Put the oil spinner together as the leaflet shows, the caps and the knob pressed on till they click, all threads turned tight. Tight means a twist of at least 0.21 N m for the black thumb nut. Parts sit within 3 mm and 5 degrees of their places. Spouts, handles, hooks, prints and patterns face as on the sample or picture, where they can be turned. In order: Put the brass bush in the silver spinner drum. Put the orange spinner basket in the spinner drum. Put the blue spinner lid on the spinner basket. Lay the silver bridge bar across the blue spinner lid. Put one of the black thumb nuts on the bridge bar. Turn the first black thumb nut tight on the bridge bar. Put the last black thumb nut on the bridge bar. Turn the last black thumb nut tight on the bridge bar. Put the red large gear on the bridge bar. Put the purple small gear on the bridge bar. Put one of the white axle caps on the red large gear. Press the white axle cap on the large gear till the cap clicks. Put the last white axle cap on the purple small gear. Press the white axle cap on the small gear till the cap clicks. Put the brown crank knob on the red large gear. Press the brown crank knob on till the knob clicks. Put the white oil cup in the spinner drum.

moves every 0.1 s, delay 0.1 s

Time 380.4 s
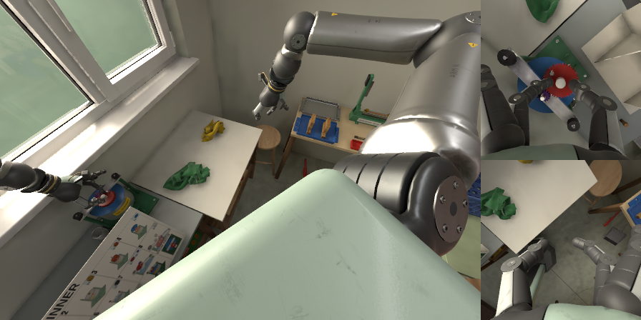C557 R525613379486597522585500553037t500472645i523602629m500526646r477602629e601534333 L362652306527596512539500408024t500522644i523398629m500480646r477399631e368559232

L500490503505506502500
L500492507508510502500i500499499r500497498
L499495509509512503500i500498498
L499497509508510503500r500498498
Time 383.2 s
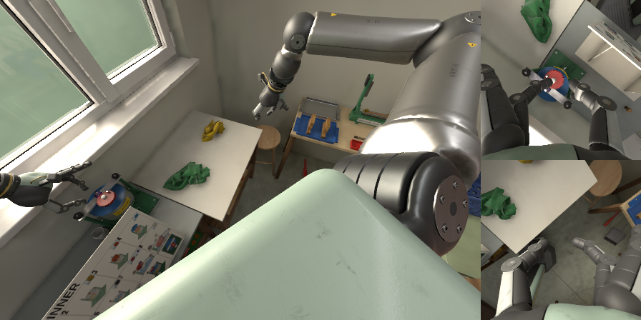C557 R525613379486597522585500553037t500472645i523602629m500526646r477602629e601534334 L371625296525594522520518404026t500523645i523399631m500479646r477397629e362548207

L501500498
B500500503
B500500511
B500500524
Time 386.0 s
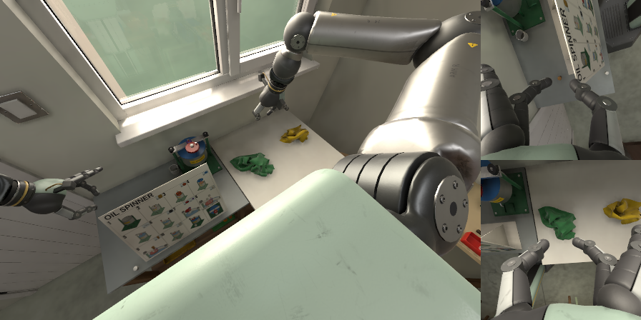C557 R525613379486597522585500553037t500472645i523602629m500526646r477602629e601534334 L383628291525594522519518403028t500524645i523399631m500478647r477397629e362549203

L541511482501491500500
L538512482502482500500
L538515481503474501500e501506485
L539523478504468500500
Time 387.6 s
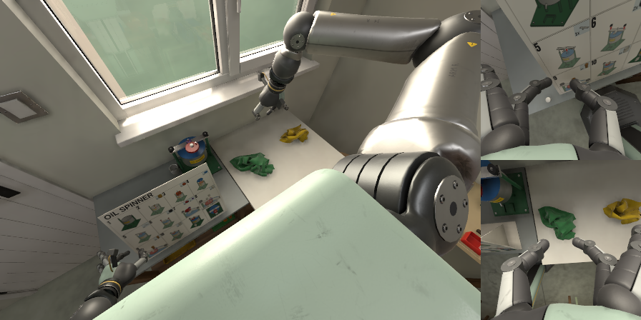C557 R524613380486597522585500553037t500472645i523602629m500526646r477602629e600534334 L398677255474574562596513524028t500524645i523399631m500478647r477397629e372576170

L481531481511485496500
L482533483507491498500
L483538483
L487535487
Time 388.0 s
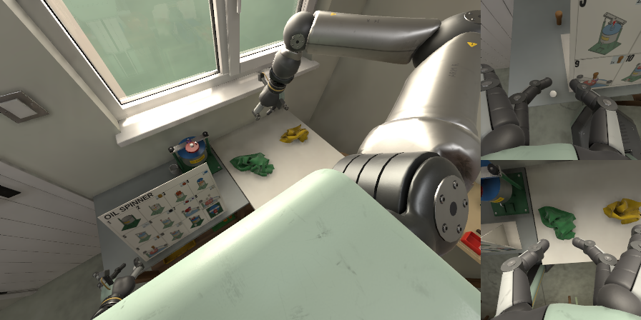C557 R524613380486597522585500553037t500472645i523602629m500526646r477602629e600534334 L390692247468568566592506539028t500524645i523399631m500478647r477397629e375585172

L492528493
L498516497
hold
hold
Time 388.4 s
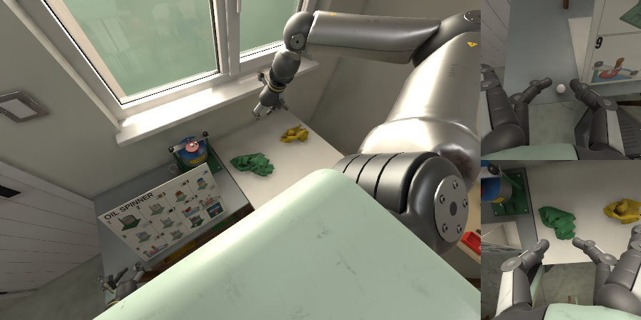C557 R524613380486597522585500553037t500472645i523602629m500526646r477602629e601534334 L389700246468568566592506539028t500524645i523399631m500478647r477397629e377590173

hold
hold
L500501499
L501503497
L503504496
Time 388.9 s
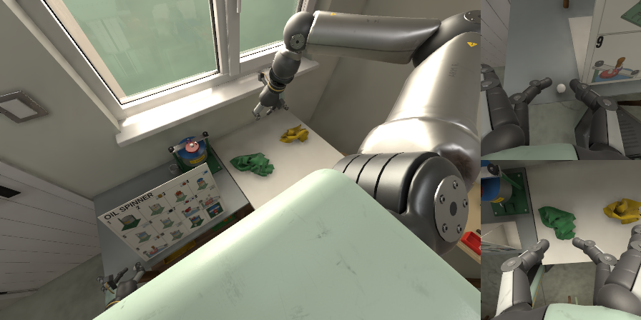C557 R524613380486597522585500553037t500472645i523602629m500526646r477602629e600534334 L388700245467568566592506539028t500524645i523399631m500478647r477397629e377590174

L503505497
L501505499
L500504500
L500504500
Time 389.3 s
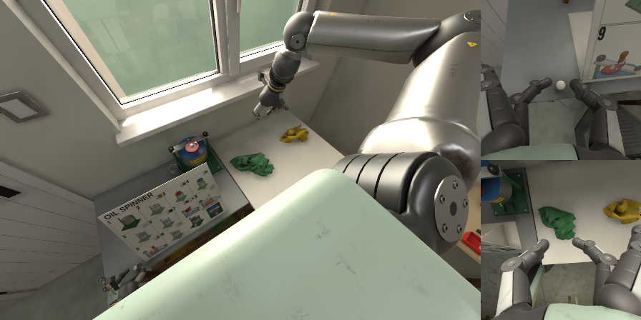C557 R524613380486597522585500553037t500472645i523602629m500526646r477602629e600534334 L389703245467568566592506539028t500524645i523399631m500478647r477397629e378592174

L500505499
L500505499
L501504499
L501504499
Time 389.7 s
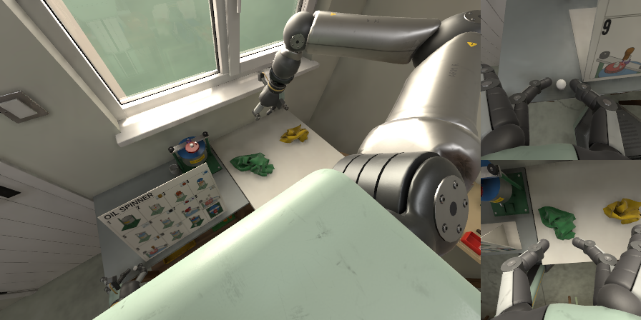C557 R524613380486597522585500553037t500472645i523602629m500526646r477602629e600534334 L389705245467568566592506539028t500524645i523399631m500478647r477397629e379593175

L501505499
L501505499
L500504499
L500499499t500501500
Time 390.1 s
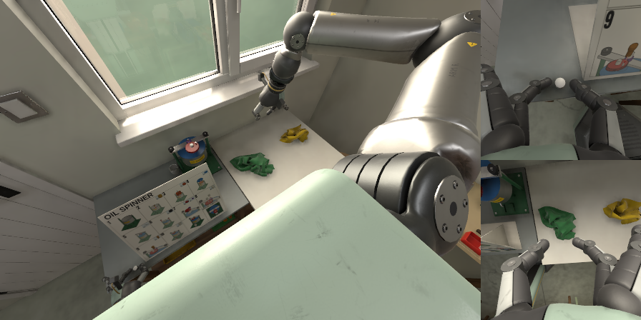C557 R524613380486597522585500553037t500472645i523602629m500526646r477602629e600534334 L389707245468568566592506539027t500523645i523399631m500478647r477397629e379595175

hold
hold
hold
hold
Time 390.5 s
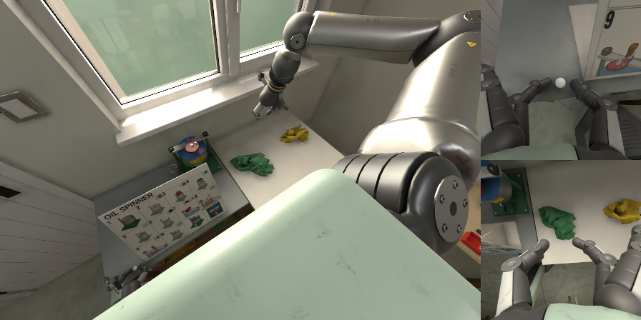C557 R524613380486597522585500553037t500472645i523602629m500526646r477602629e600534334 L389707245468568566592506539028t500524645i523399631m500478647r477397629e379595175

hold
Lt500498500i500498498m500503500
Lt500495500m500506500
Lt500494500
Lt500495500m500506500
Lt500495500m500506500
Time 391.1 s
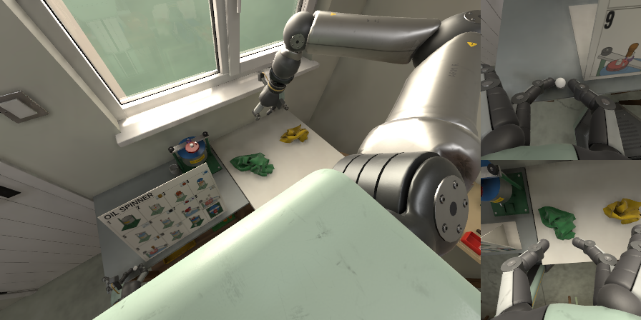C557 R524613380486597522585500553037t500472645i523602629m500526646r477602629e600534334 L389707245467568566592506539019t500520645i523400631m500483647r477397629e379595175

Lt500495500
Lt500497499i500498498m500505498r500501501
Lt500493497i500501500m500512494r500505504
Lt500489495i500504503m500519491r500506505
